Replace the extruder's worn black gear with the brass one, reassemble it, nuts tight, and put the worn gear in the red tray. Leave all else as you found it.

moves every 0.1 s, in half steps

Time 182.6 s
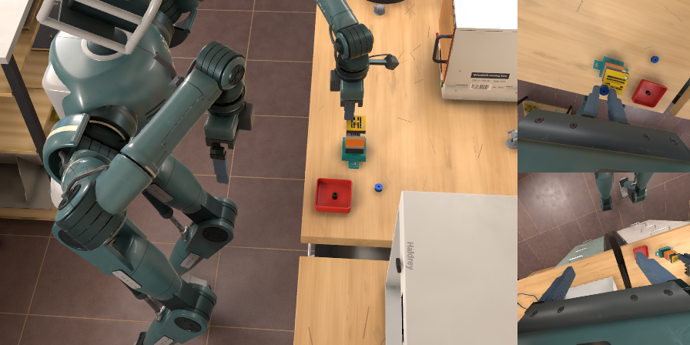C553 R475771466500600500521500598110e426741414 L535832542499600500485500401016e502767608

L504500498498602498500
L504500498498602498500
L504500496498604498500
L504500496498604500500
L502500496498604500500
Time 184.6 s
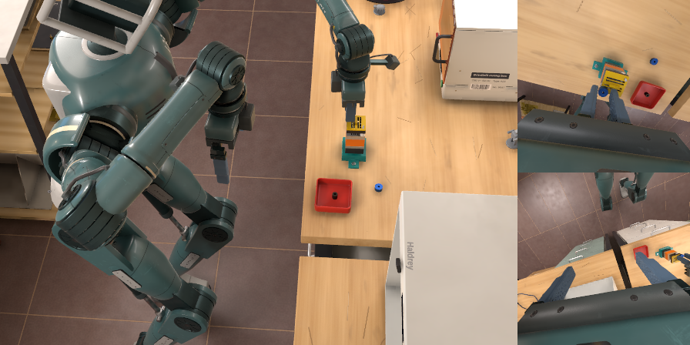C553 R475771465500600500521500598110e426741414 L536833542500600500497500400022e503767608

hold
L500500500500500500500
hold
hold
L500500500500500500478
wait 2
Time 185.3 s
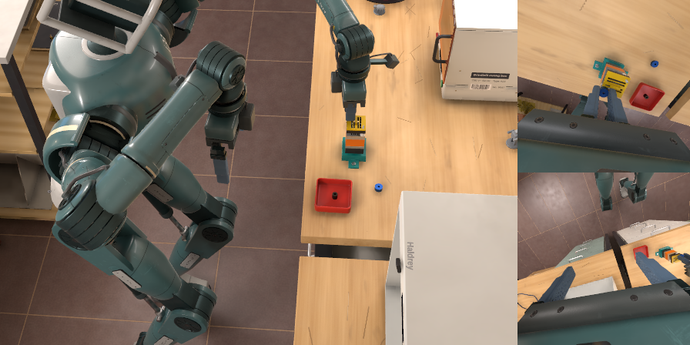C553 R475771465500600500521500598110e426741414 L536833542500600500502500400016e503767608

hold
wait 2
L500500498500536500500e500498498
L500500498500572500500
L500500498500586500500
L500500498500586500500
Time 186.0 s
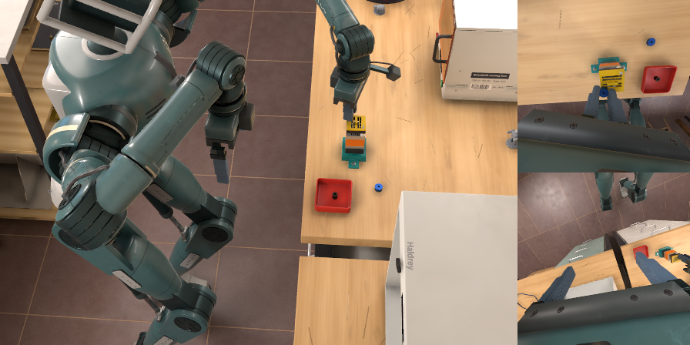C553 R475771466500600500521500598110e426741414 L536833542500600500454500411016e503768608

L500500498500588500500
L500500498498588500500
L500500498498588500500
L500500498498582500500e500502502
L500500498500552500500
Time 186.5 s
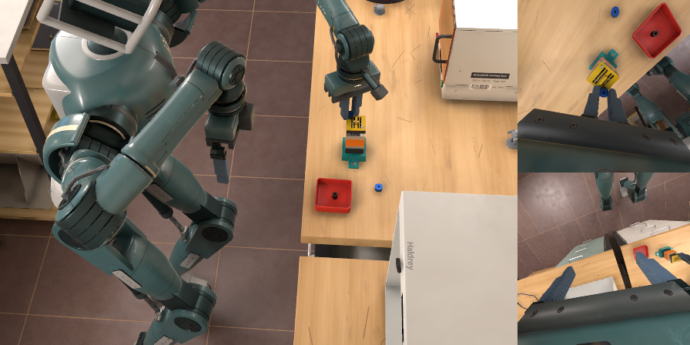C553 R475771465500600500521500598110e426741414 L536833542500600500406500466016e503770609

L500500498500520500500
hold
hold
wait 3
L500500500500496500510
L500500500500482500506
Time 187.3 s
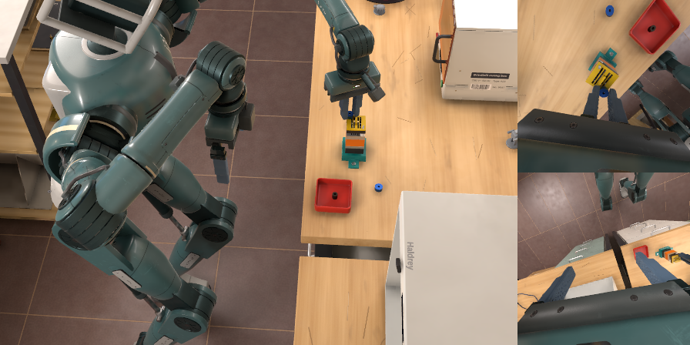C553 R475771465500600500521500598110e426741414 L536833542500600500405500470016e503770609

L500500500500446500500
L500500500500410500500
L500500500500392500500
L500500500500390500500
L500500500500390500500e496484498
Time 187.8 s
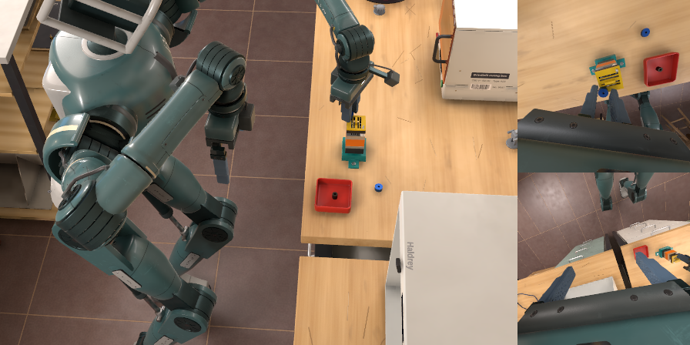C553 R475771465500600500521500598110e426741414 L536833542500600500454500411022e503769609

L500500500500398500500
L500500500500436500500
L500500500500476500500
L500500500
hold
hold
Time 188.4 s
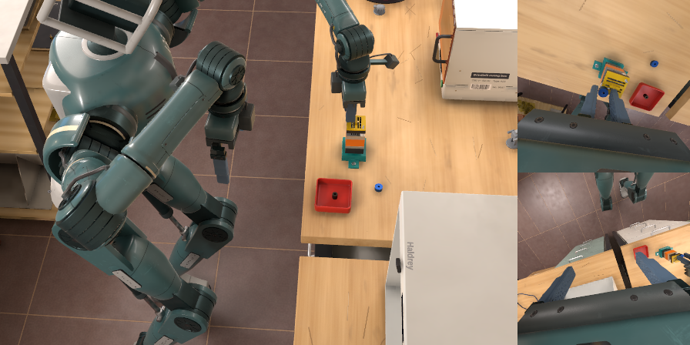C553 R475771465500600500521500598110e426741414 L536833542500600500501500400022e502767608

hold
L500500500500500500478
hold
hold
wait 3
L500500498500536500500
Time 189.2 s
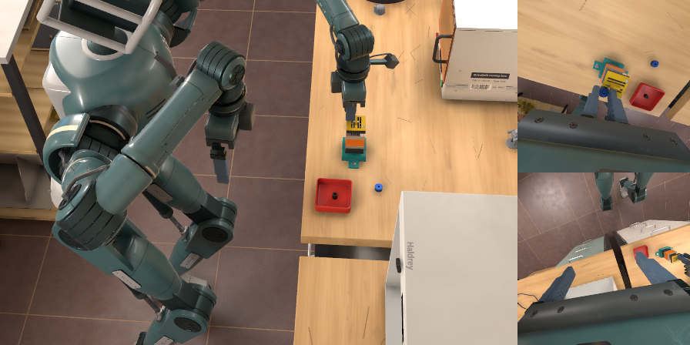C553 R475771465500600500521500598110e426741414 L536833542500600500501500400017e502767608

L500500498500572500500
L500500498500586500500
L500500498498588500500
L500500498498588500500
L500500498500590500500e500504502
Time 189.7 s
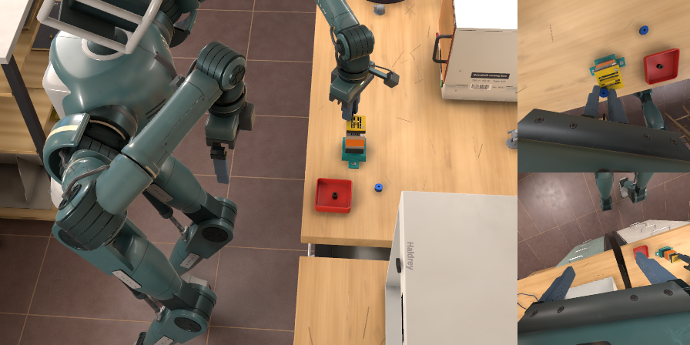C553 R475771465500600500521500598110e426741414 L536833542500600500441500419016e503770609

L500500498500590500500
L500500500500582500500
L500500500498552500500
hold
L500500500500506500500
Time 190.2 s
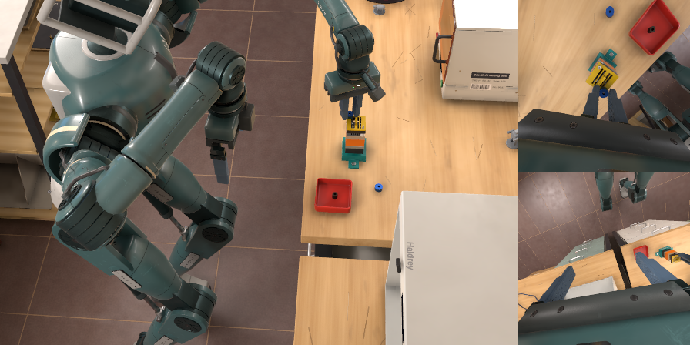C553 R475771465500600500521500598110e426741414 L536833542500600500405500469017e503771609

hold
hold
hold
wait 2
L500500500500500500510
L500500500500500500508
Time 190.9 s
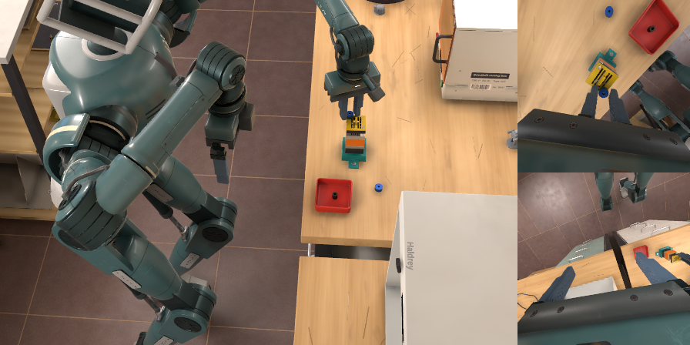C553 R475771465500600500521500598110e426741414 L536833542500600500405500470021e503771609

hold
hold
L500488500
L500466500500498500500
L504456492500490500500
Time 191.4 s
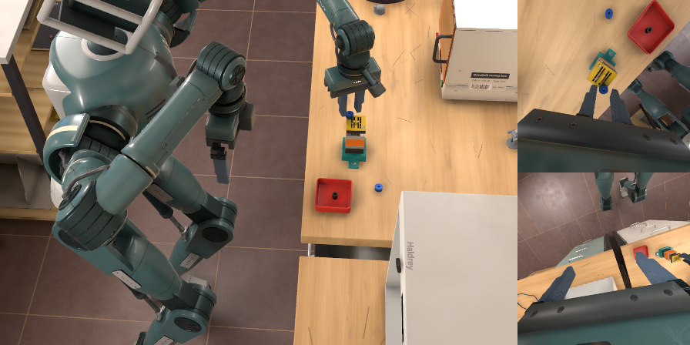C553 R475771465500600500521500598110e426741414 L536828541500600500405500469025e503769609

L511462478500476500503
L520484459500456500500
L531512439500436500500
L535536427500420500500e518510415
L539546420500410500500e514516403
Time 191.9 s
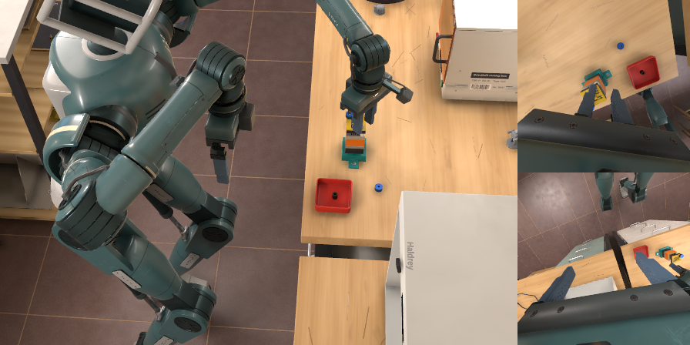C553 R475771465500600500521500598110e426741414 L543830527499600500435499424028e506768595

L539550420500410498500
L539554422500412498500
L533562435500428498500
L522578455500450498500
L511578476500474498500
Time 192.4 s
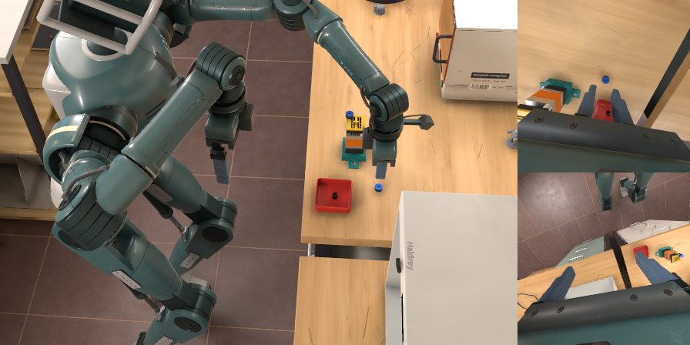C553 R475771465500600500521500598110e426741414 L551847510499600500493500400028e506779571

L504566492
L502542500500498500500
L500518500
hold
L500500500
hold
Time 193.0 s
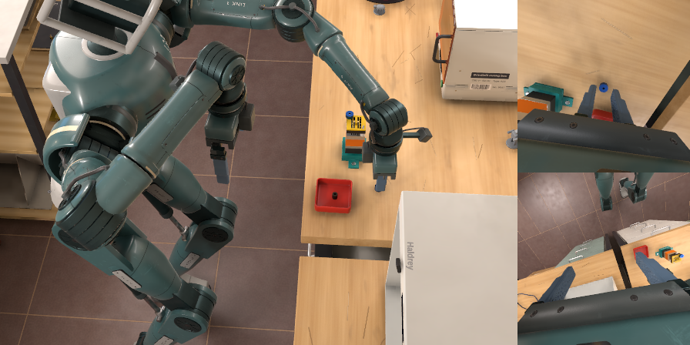C553 R475771465500600500521500598110e426741414 L551854510500600500495500400028e506785568

hold
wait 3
L498510500
L498522500
L498524500
L500516500
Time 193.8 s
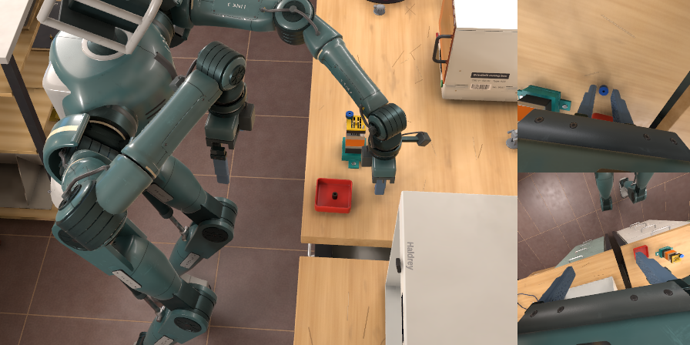C553 R475771465500600500521500598110e426741414 L551858510499600500495500400028e506786568

L500508500
hold
hold
L500500502500500500472
hold
